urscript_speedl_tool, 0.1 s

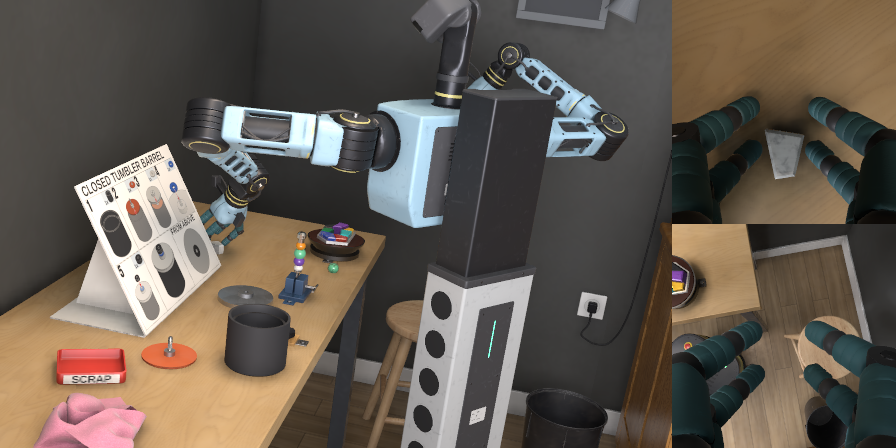R 365 387 2312, -49 85 21, 39 0 92, 29, tips 19 -23 131, 19 22 131, -19 23 131, -19 -23 131. L -215 686 2032, -37 85 39, 73 0 68, 33, tips 19 25 131, 19 -25 131, -19 -25 131, -19 25 131. Base. Camera 719, 3 29 96, 99 -12 0

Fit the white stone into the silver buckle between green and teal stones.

speedl(in_tool([0.000, 0.000, 0.000, 0.00, 0.00, 0.00]), a=5) # right
rq_move(188) # right
set_thumb([0.000, 0.000, 0.000]) # right
set_index([0.000, 0.000, 0.000]) # right
set_middle([0.000, 0.000, 0.000]) # right
set_ring([0.000, 0.000, 0.000]) # right
speedl(in_tool([-0.003, 0.010, 0.003, 0.00, 0.00, 0.00]), a=5) # left
rq_move(201) # left
set_thumb([0.000, -0.026, 0.000]) # left
set_index([0.000, 0.030, 0.000]) # left
set_middle([0.000, 0.049, 0.000]) # left
set_ring([0.000, -0.050, 0.000]) # left
set_base([0.000, 0.000, 0.00])
